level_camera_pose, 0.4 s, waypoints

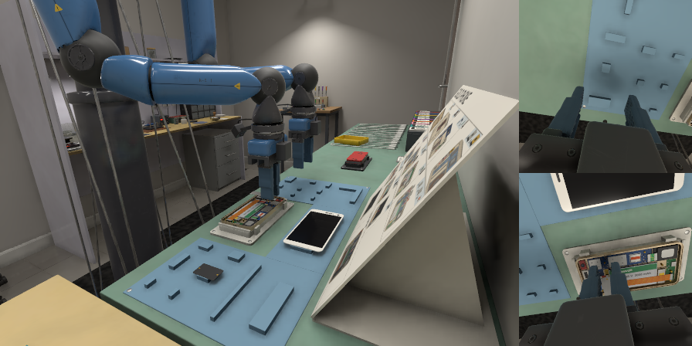R 14 230 581, 0 100 -1, -49 -1 -87, 17. L 116 215 772, 0 100 0, -50 0 -87, 59. Base. Camera 282, -1 30 95, 100 4 0
R503558395500600499451499413017 L529554443500600500450500413059 B500500500

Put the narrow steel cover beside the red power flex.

R504559399500600500450500413013
